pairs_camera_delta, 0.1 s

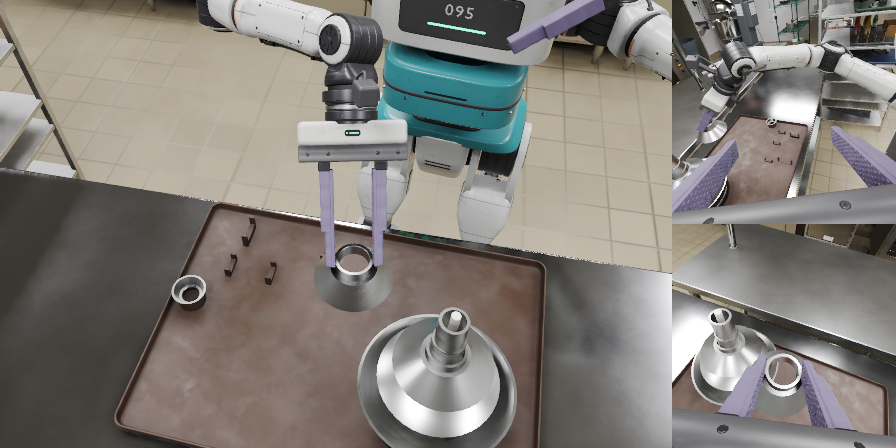R 23 40 779, 2 99 15, -100 2 -1, 47. L 223 -288 847, -85 43 29, -18 -77 61, 128. Camera 948, -1 -61 -79

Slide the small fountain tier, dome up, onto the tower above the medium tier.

R: position x=+33 y=-10 z=-45 rotation rx=-0.4 ry=-3.0 rz=-4.0 grip=-22 | L: position x=+0 y=+0 z=+0
